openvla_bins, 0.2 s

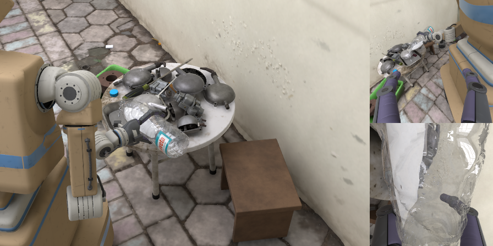R -79 -3 1466, 77 -30 57, 7 -84 -54, 45, tips 0 -36 145, 0 26 144. L -608 -102 1384, 88 43 18, -27 78 -56, 126, tips 0 75 146, 0 -74 147. Camera 1112, -1 -73 -68

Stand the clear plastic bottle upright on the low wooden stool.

129 128 128 150 116 141 61 128 128 128 128 128 128 128 128 128 128 128 128 255 128 128 128 128 128 128
